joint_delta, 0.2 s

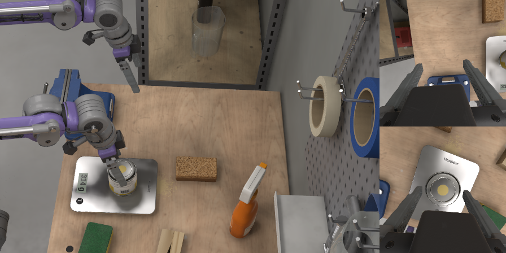R joints -17 20 91 -3 69 2, 545 -11 105, 22 6 -97, 25 -97 0, 80. L joints 6 19 78 2 66 -6, 574 230 179, 26 0 -97, 1 -100 0, 80. Torso joints 270. Camera 671 -820 1396, 3 59 -81, 100 2 5

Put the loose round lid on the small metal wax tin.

R500499497500500500500
